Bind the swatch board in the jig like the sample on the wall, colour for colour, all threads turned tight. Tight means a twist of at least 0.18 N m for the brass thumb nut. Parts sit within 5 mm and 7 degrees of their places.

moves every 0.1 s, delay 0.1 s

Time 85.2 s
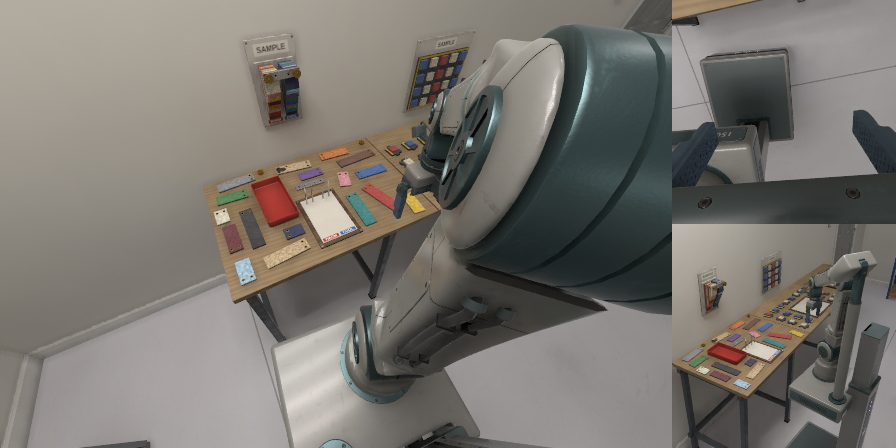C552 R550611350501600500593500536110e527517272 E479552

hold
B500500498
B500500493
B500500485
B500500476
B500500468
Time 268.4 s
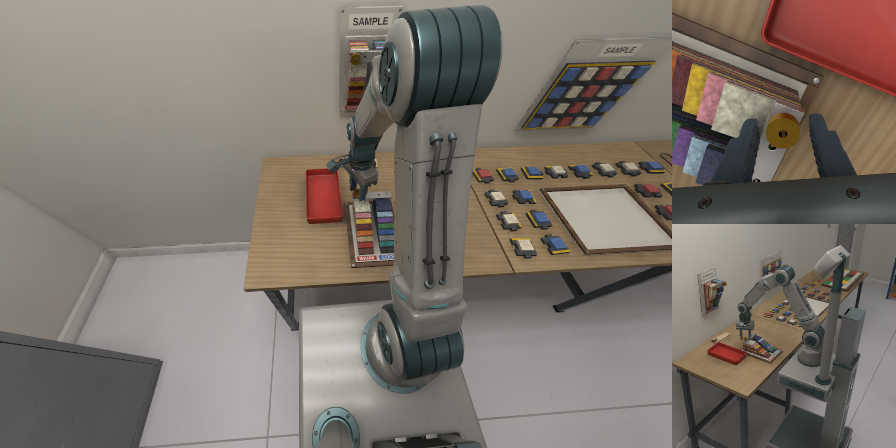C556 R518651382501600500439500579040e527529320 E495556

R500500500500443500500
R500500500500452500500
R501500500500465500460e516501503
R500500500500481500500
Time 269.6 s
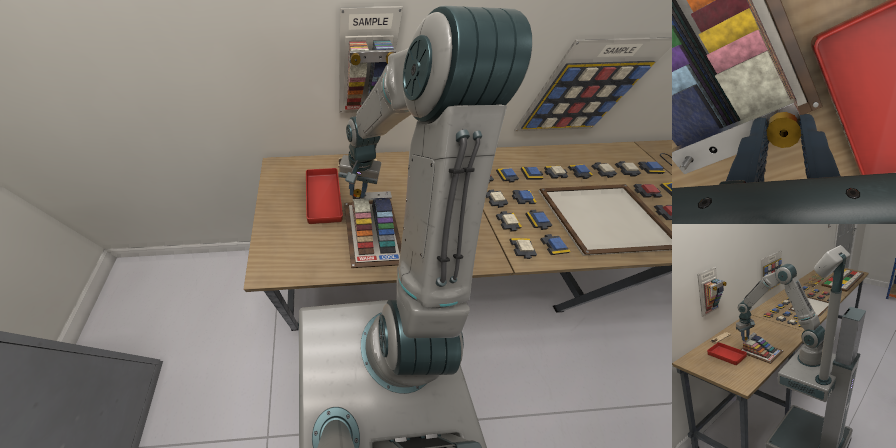C556 R518651382501600500406500535025e532530321 E495556

R499500500500558500500
R499500500500558500500
R499500500500559500500
R499500500500559500500e482501497
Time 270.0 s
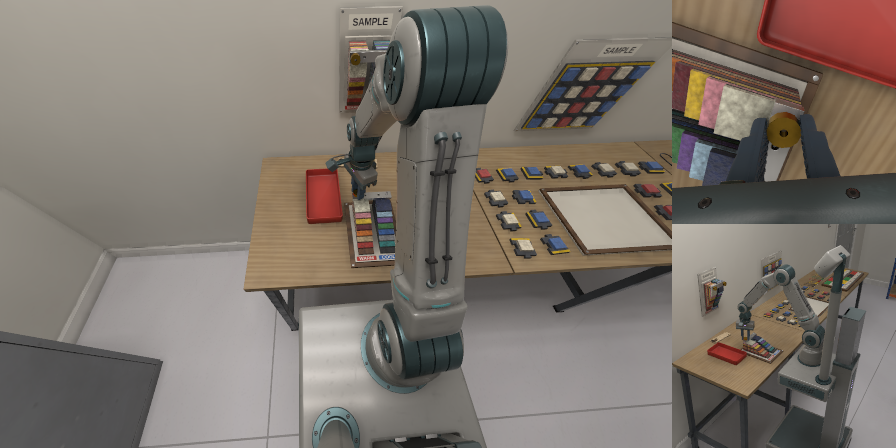C556 R518651382500600500464500593025e526530320 E495556

R499500501500558500500
R499500501500558500500
R499500501500558500500
R500500501501559500500e482502498
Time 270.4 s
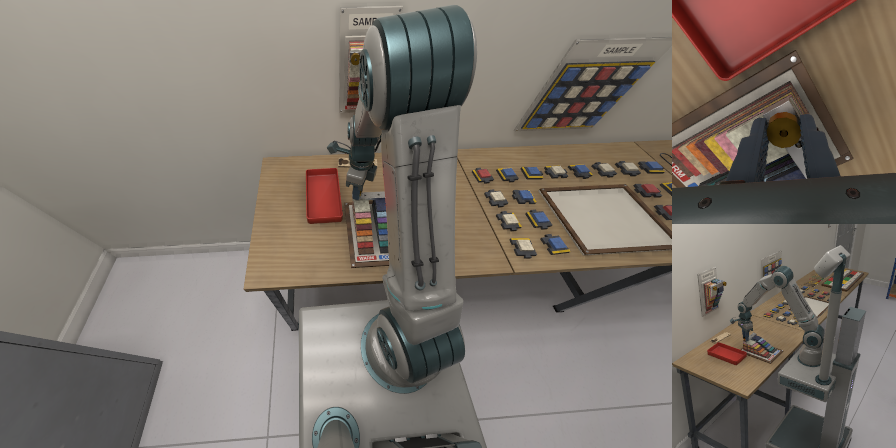C556 R518651381501600499546500589025e519530319 E495556

R500500502501559500500
R500500502500558500500
R500500502500558500500
R500500502501559500500e479506498
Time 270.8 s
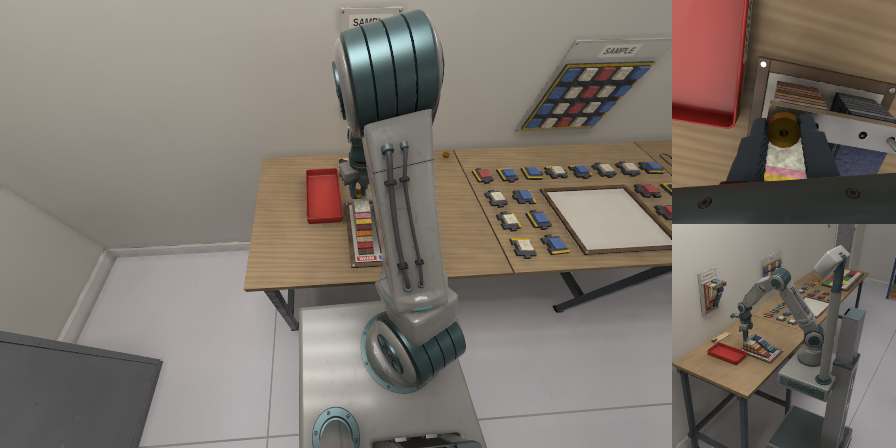C556 R518651381501600499597500525025e512531318 E495556

R500500502501559500500
R501500502500558500500
R501500502500558500500
R501500502500559500500
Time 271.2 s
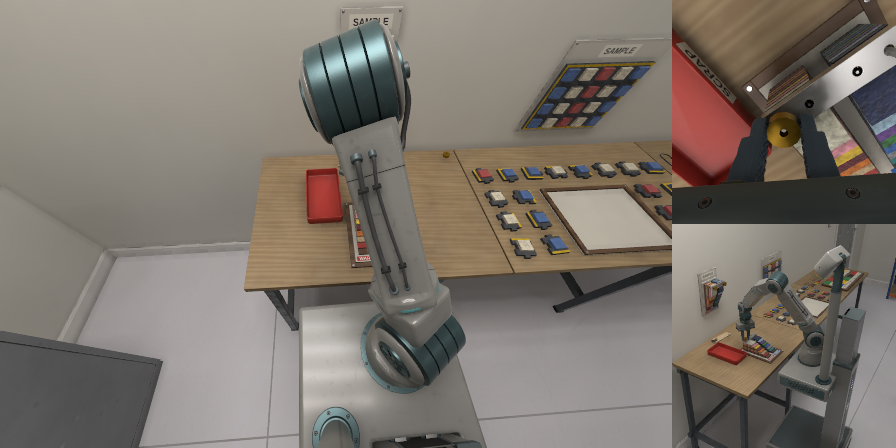C556 R518651381500600499577499436025e502534317 E495556

R501500502500559499500e476511498
R501500501500558499500
R502500501500558499500
R502500501500559500500e475514500
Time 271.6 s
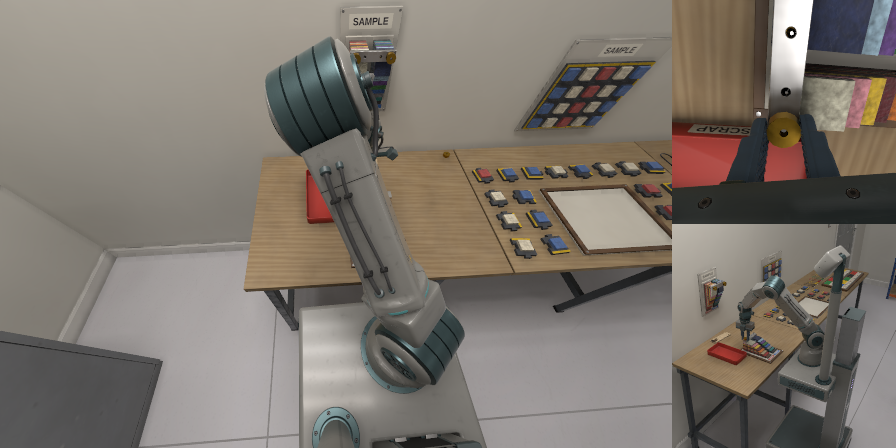C556 R518651381501600499503499400025e493538316 E495556

R502501501500559500500
R501501500500558499500
R501500500500558499500
R501501500500559500500e475520500
